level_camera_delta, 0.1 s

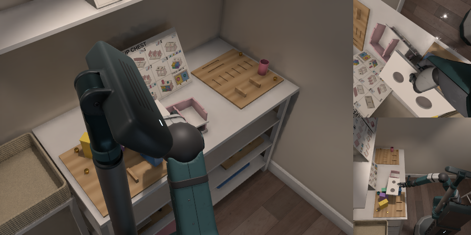R -98 979 903, -43 17 89, 27 96 -5, 9, tips 20 59 110, 23 87 126, 2 80 128. Base. Camera 1980, 0 73 69, 100 0 0

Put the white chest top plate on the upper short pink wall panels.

R499499499500500501491t500513488i500495500m501481496 B553500500
